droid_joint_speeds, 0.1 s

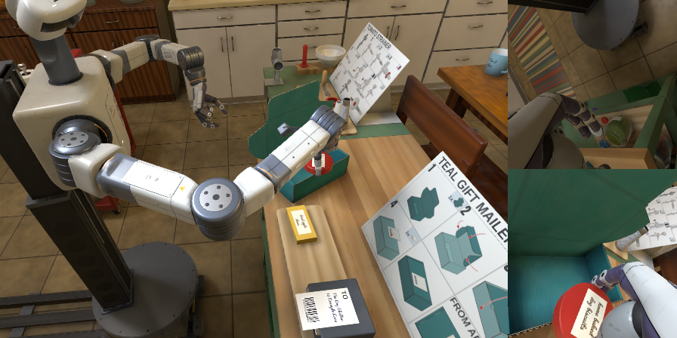R joints 82 42 -74 73 101 -67 -40, 663 -211 136, 6 -3 -100, 43 90 0, 81, tips 15 -1 126, 24 96 127, 6 93 125, -10 42 56, -22 42 51. L joints 73 60 -70 131 90 -71 -108, 439 138 124, 69 -32 -65, 72 35 60, 41, tips 15 -19 124, 24 -75 125, 6 -74 125, -10 -40 66, -21 -39 60. Torso joints 638. Base. Camera 294 -867 763, 19 72 -66, 96 -29 -4

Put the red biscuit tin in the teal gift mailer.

[0.04, -0.56, -0.04, -0.33, -0.32, 0.20, 0.42, 0.32, 0.000, 0.000, 0.000, 0.000, 0.000, 0.000, 0.000, 0.000, 0.000, 0.000, 0.000, 0.000, 0.000, 0.000, 0.000, 0.00, 0.01, 0.00, 0.01, 0.00, 0.00, 0.00, 0.58, 0.000, 0.000, 0.000, 0.000, 0.000, 0.000, 0.000, 0.000, 0.000, 0.000, 0.000, 0.000, 0.000, 0.000, 0.000, 0.001, 0.000, 0.000, 0.00]
